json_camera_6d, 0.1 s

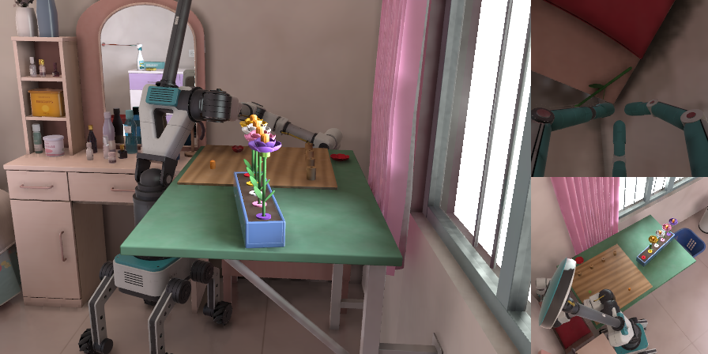R 315 80 2367, 6 87 50, 7 -50 86, 14, tips 0 -14 200, 12 7 199, -12 7 199. Base. Camera 1253, 2 -96 -28
{"arm": {"position": [0.315, 0.080, 2.367], "rotation": [-0.995, 0.018, 0.096, 0.074, -0.499, 0.864], "gripper": 0.014, "thumb": [0.000, -0.014, 0.200], "index": [0.012, 0.007, 0.199], "middle": [-0.012, 0.007, 0.199]}, "base": [0.000, 0.000, 0.000]}

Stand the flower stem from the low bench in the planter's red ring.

{"arm": {"position": [0.316, 0.093, 2.372], "rotation": [-0.995, 0.016, 0.095, 0.074, -0.506, 0.859], "gripper": 0.015, "thumb": [0.000, -0.014, 0.200], "index": [0.012, 0.007, 0.199], "middle": [-0.012, 0.007, 0.199]}, "base": [0.000, 0.000, 0.000]}
